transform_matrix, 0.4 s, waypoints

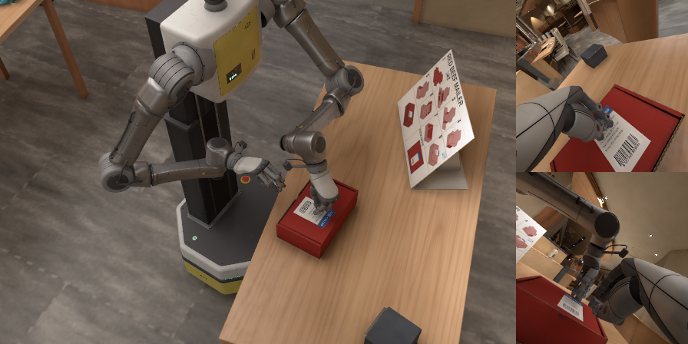R 375 -179 146, 79 -2 -62, 62 -2 79, 15, tips 16 35 134, 25 66 135, 6 67 135, -11 44 71. L 512 -154 102, -14 -1 -99, -93 35 13, 0, tips 20 -58 130, 30 -56 136, 5 -41 127, -11 -46 61. Base. Camera 1010 -1064 1592, -39 49 -78, 82 57 -5
right matrix: 0.024 0.618 0.786 0.375 1.000 -0.015 -0.018 -0.179 0.001 0.786 -0.618 0.146; gripper: 0.015; thumb: 0.016 0.035 0.134; index: 0.025 0.066 0.135; middle: 0.006 0.067 0.135; ring: -0.011 0.044 0.071
left matrix: -0.344 -0.929 -0.137 0.512 -0.937 0.349 -0.010 -0.154 0.057 0.125 -0.990 0.102; gripper: 0.000; thumb: 0.020 -0.058 0.130; index: 0.030 -0.056 0.136; middle: 0.005 -0.041 0.127; ring: -0.011 -0.046 0.061
base: 0.000 0.000 0.000

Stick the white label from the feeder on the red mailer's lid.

right matrix: 0.025 0.616 0.787 0.361 1.000 -0.015 -0.020 -0.237 -0.001 0.788 -0.616 0.182; middle: 0.006 0.066 0.135; ring: -0.011 0.043 0.070
left matrix: -0.344 -0.929 -0.136 0.501 -0.938 0.348 -0.006 -0.155 0.052 0.126 -0.991 0.086; thumb: 0.019 -0.052 0.131; index: 0.026 -0.051 0.135; middle: 0.006 -0.052 0.134; ring: -0.011 -0.048 0.058
base: -0.001 0.000 0.000
